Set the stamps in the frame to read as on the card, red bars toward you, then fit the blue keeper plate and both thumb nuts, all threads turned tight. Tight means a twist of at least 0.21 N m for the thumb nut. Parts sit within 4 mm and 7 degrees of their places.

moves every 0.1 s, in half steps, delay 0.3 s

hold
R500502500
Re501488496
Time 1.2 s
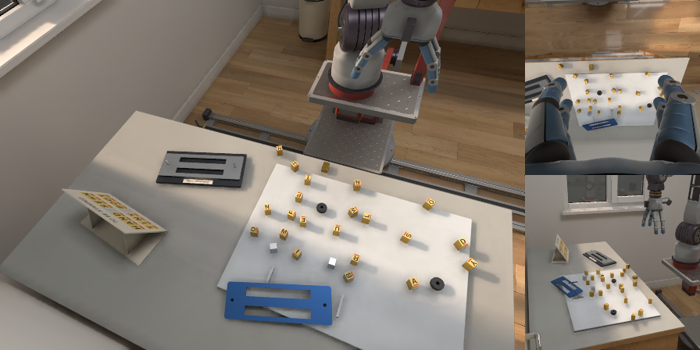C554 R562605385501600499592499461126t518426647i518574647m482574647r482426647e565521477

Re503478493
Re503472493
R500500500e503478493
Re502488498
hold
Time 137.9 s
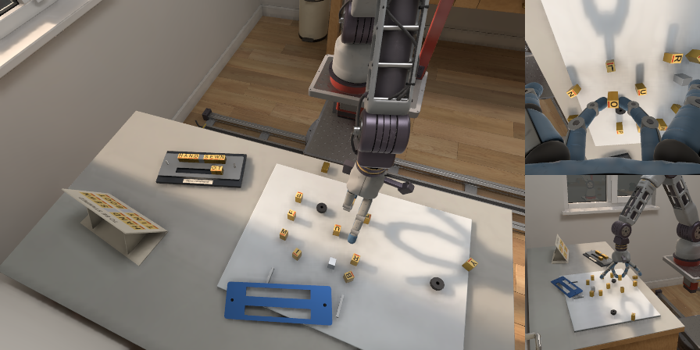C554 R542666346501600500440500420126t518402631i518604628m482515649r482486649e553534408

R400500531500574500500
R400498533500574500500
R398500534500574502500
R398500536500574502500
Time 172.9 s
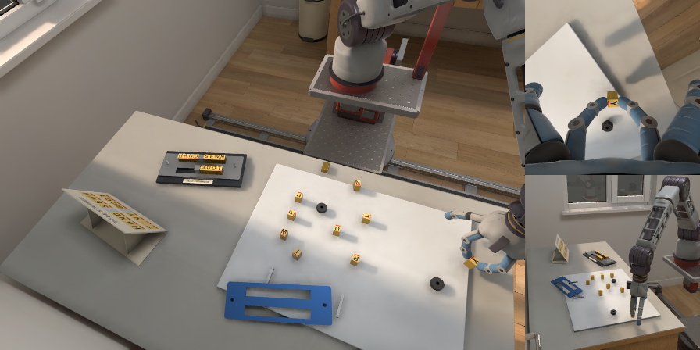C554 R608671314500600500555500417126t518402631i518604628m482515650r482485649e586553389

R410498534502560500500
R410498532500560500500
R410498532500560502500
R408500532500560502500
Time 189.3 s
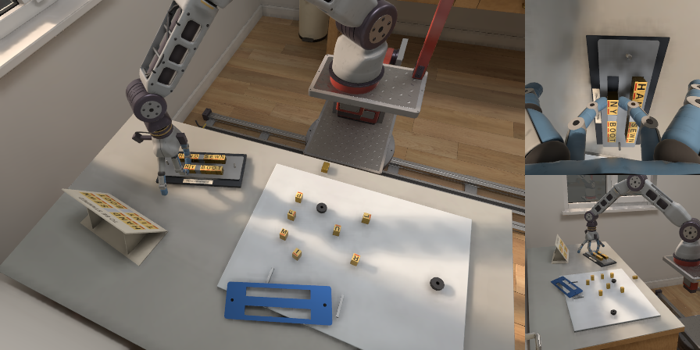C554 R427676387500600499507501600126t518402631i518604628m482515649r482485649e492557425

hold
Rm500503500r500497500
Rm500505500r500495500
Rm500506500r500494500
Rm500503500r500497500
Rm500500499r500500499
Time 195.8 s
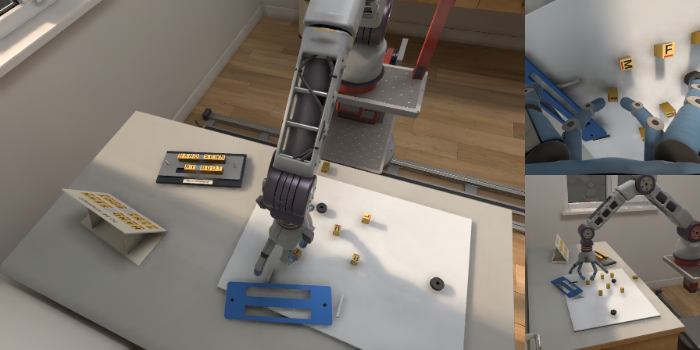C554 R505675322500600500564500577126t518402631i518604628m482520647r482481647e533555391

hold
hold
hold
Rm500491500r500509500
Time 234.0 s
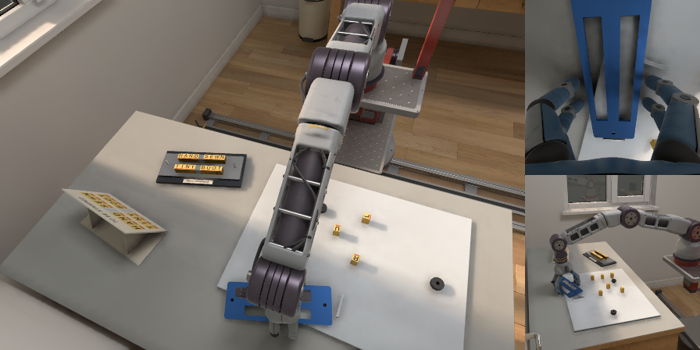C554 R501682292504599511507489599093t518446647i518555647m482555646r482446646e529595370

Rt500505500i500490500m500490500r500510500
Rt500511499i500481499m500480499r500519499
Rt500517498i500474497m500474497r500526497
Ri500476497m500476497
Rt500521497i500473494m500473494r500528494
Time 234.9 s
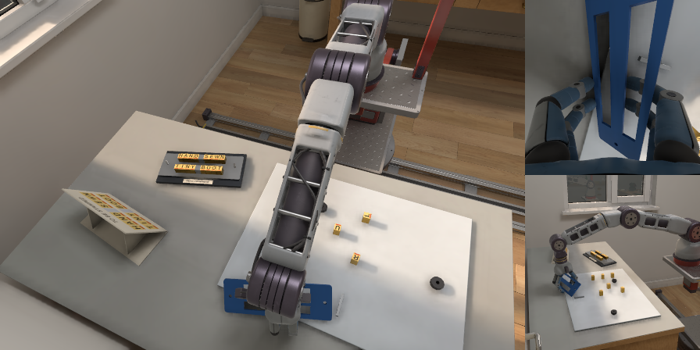C554 R501682291504599511507489599038t518469645i518523644m482522643r482468645e529596370

R500500500500500500500t500499501r500505500
Rm500503501
Rt500503500i500498500m500499500r500507499
Rm500498500r500508499
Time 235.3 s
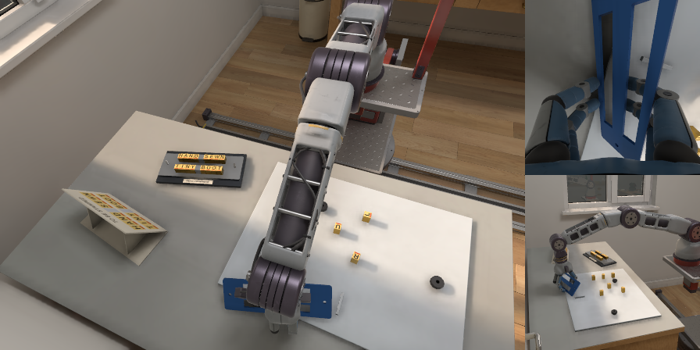C554 R501682291504599511508489599031t518474645i518522645m482521644r482472646e529596370

R500500500500500500500m500497500
hold
hold
hold
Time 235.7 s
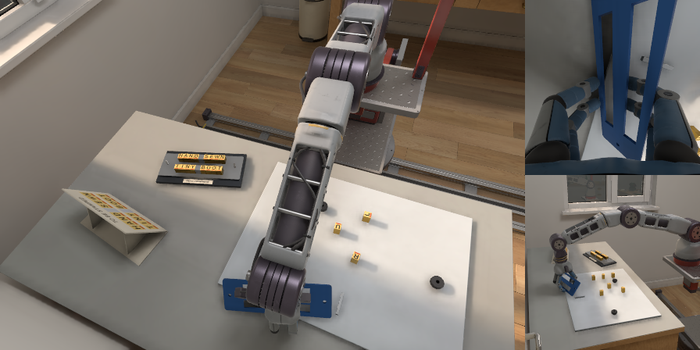C554 R501682291504599510508490599031t518475646i518522645m482522645r482473646e529595370

hold
Rt500501500r500504499
Rt500499500m500501500r500501500
Ri500501500r500499500
Rt500499500r500499500
Rt500499500i500502500m500501500r500499500
Rt500498500i500502500m500502500r500498500
Rt500494500i500506500m500506500r500494500
Rt500490500i500511501m500511501r500490500
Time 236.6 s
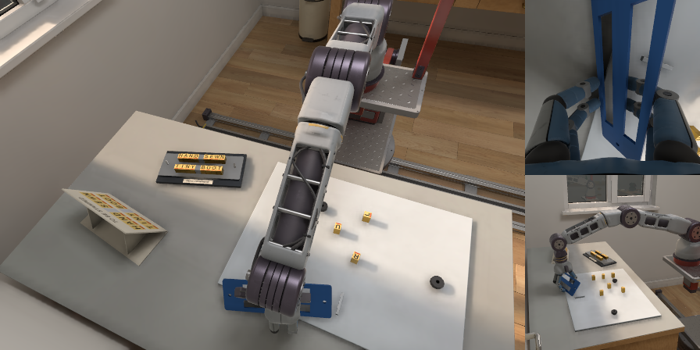C554 R501682291504599510508490599031t518475646i518522645m482522645r482472647e529595370

Rt500488501i500516502m500514502r500487500
Rt500488501i500520501m500515501r500489500
Rt500488501i500521500m500514501r500489500
Rt500489500i500521499m500513500r500488500
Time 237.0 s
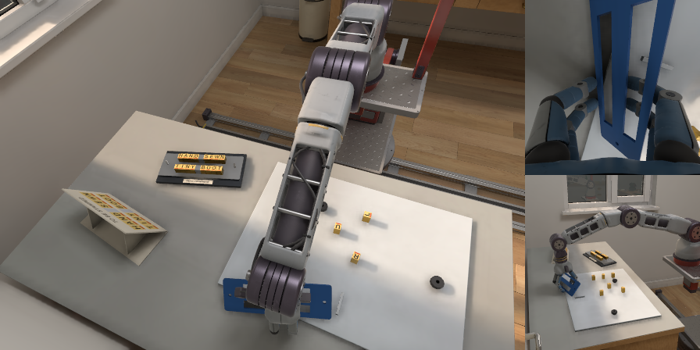C554 R501682291504599510508490599047t518467646i518530645m482529646r482465647e529595370

Rt500489500i500515499m500514500r500485499
Rt500489500i500507500m500516499r500483499
Rt500491500m500512500r500490500
Rm500506500r500498500
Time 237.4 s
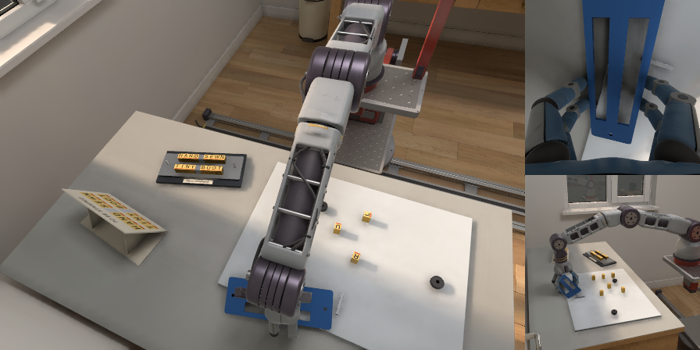C554 R501682291504599510508490599086t518452647i518554646m482546647r482450647e529595370

Rm500501500
Rm500499500r500503501
R500496502r500502501
R501488504502498500500r500501500
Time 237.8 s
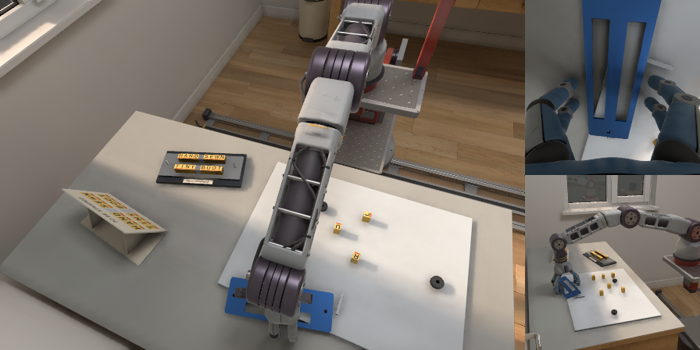C554 R501682291504599510508490599100t518443647i518558646m482559647r482438646e529595370

R501474504504498499500
R500466502
R500468500
hold
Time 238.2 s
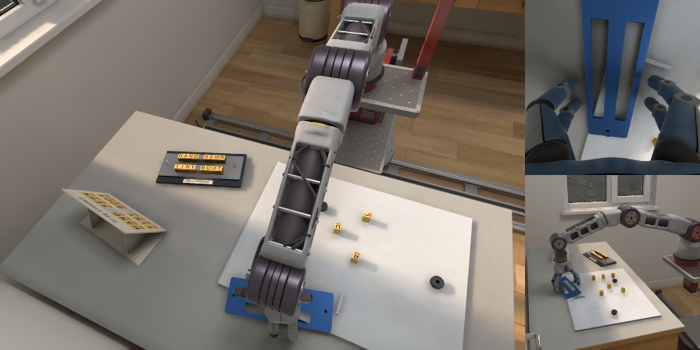C554 R501681291504599511507489599100t518442647i518558646m482559647r482441647e529595371

R500496500
hold
hold
Rt500499500i500501500
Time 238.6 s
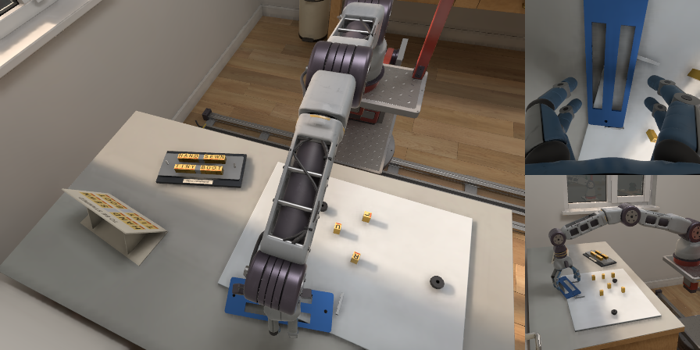C554 R501675292504599512507488599100t518442647i518558646m482559647r482442647e529593371

Rt500495501i500505501m500504501r500496501
Rt500490501i500510501m500510501r500490501
Rt500488500i500513500m500513500r500487500
Ri500511499m500511499r500489499
Rt500494499
Ri500502500
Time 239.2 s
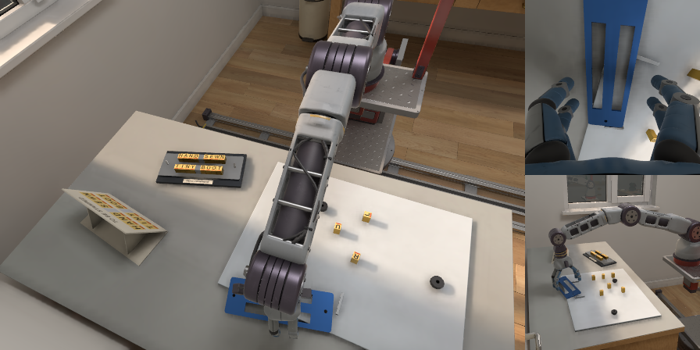C554 R501675292504599512507488599120t518432648i518568647m482568648r482432647e529593371

hold
hold
R488502498502500498500t500506500i500495500m500496500r500504500
R475504496504500497500t500509500i500492500m500493500r500508500
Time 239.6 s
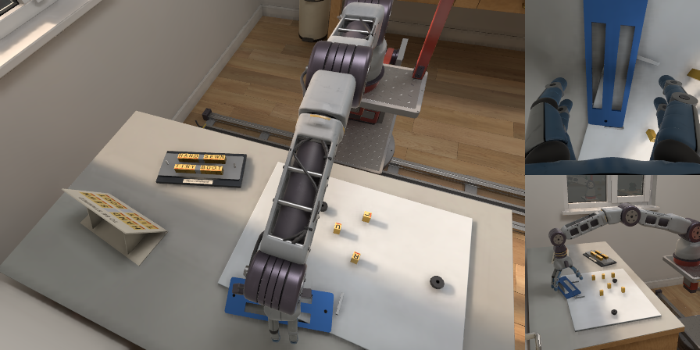C554 R501675292504599512507488599126t518426647i518574646m482574646r482426646e529593371

R471508494505500495500t500511500i500490500m500490500r500511500
R477504497505500495500t500510500i500490500m500490500r500511500
R488506500t500507500i500489500m500489500r500510500
Rt500505500i500489500m500489500r500510500
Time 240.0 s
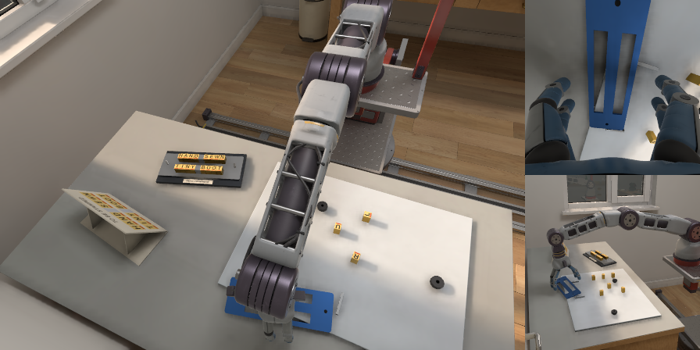C554 R498676291505599514507486599118t518433647i518568647m482569647r482432647e528598370

Rt500504500i500489500m500489500r500511500
R500500500t500505500i500489500m500489500r500512500
Rt500507500i500488497m500489498r500512497
Rt500508499i500488492m500488493r500512492
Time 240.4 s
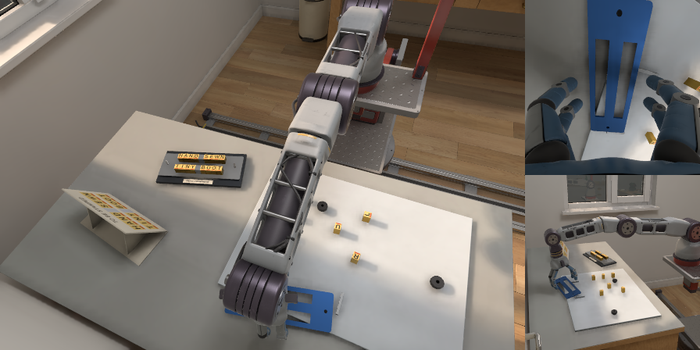C554 R495676291507599516506484599094t518443647i518553647m482554647r482447647e525608369

Rt500508500i500488488m500488489r500511488
Rt500508497i500490487m500489486r500510487
Rt500509494i500490491m500490490r500510491
Rt500509490i500490495m500490494r500510495
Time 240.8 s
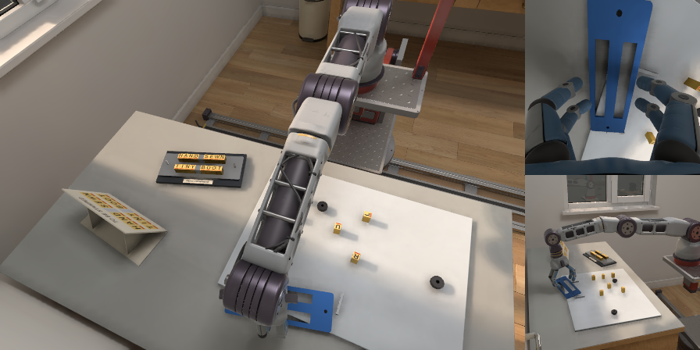C554 R495676291507599516506484598072t518451647i518539642m482541643r482461642e525609369

Rt500509488i500490499m500490498r500510499
Rt500509490i500495500m500494500r500505500
Rt500509494i500495500m500495500r500505500
Rt500508498m500497500
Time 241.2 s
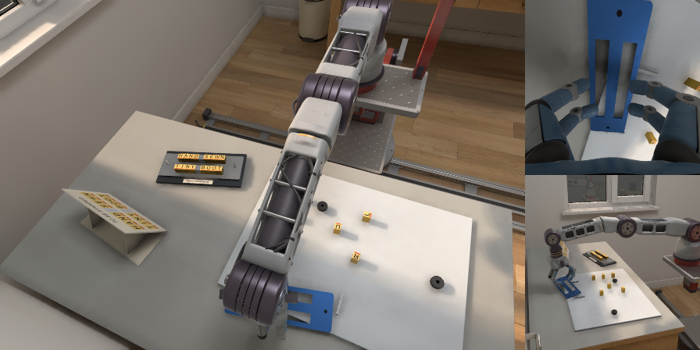C554 R495676291507599516506484599048t518463639i518527631m482528631r482473631e525609369

Rt500507499
Rt500506500
Rt500503499i500499499
Rt500504499i500495498m500495498r500505498
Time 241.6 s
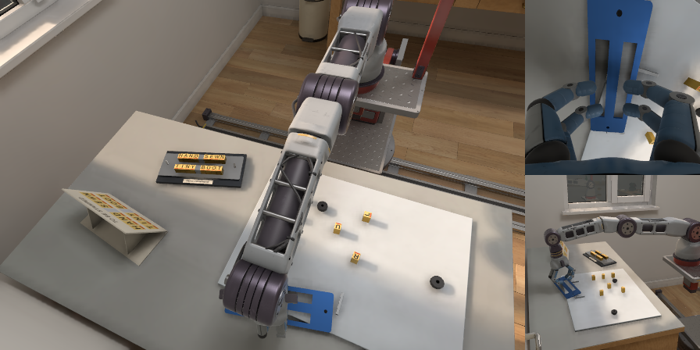C554 R495676291507599516506484599032t518473631i518521631m482522631r482479631e525609369

Rt500501500i500499500m500499500r500501500
Rt500501500i500498500m500498499r500502499
Ri500502501m500502501r500498501
hold
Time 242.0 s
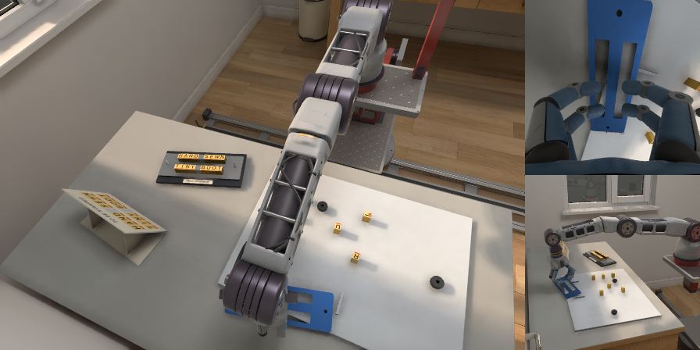C554 R495676291507599516506484599024t518479630i518519630m482519630r482481630e525609369

hold
R502508502502508502500
R505518503503516504500i500501500
R505528503503516504500
R505528503502512502500
R502530502
R500520502
